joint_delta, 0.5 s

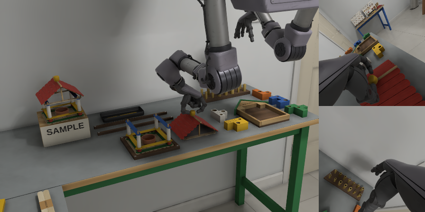R joints 14 -3 117 -3 -94 -1, 511 -259 317, 0 0 -100, 100 0 0, 96, tips 15 -12 123, 26 105 124, 5 106 125, -16 106 122, -40 102 103. L joints -8 -8 102 29 -95 -91, 314 128 74, 0 1 -100, 3 100 1, 15, tips 15 -25 109, 23 -67 110, 5 -43 74, -11 -40 66, -27 -37 59. Torso joints 638. Base. Camera -826 727 628, 86 -34 -37, -39 -92 -5

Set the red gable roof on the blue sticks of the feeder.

L499501496501505497491t500495500i499510500m500500500r500500499l500500500 B500500500
